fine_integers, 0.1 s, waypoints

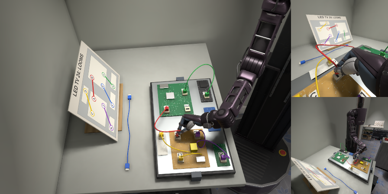R 503 -307 104, 60 -31 -74, -37 -92 8, 0, tips 13 33 105, 14 43 105, 6 38 53, -9 36 47, -19 35 43. Base. Camera 1019 -71 1040, -50 -38 -78, -55 83 -6
50271,-30681,10391,27015,-4807,10197,0,1295,3345,10547,1390,4331,10546,562,3786,5309,-860,3581,4687,-1878,3537,4256,0,0,0

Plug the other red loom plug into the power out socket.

50495,-30294,9991,27002,-4828,10118,0,1294,4546,10144,1589,3122,10146,563,3788,5302,-867,3592,4681,-1851,3540,4243,-7,-11,-7
